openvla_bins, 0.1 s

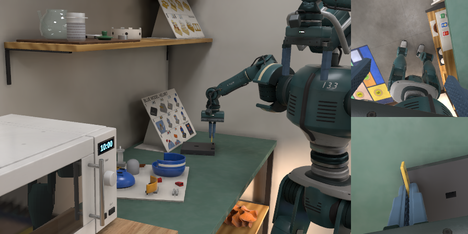R 179 90 2050, -2 98 20, -99 -4 10, 3. L 339 -115 1099, -2 98 21, -60 -18 78, 110. Base. Camera 619, 2 -98 -21

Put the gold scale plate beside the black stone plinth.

129 129 139 128 128 128 0 128 128 128 128 128 128 255 128 128 128
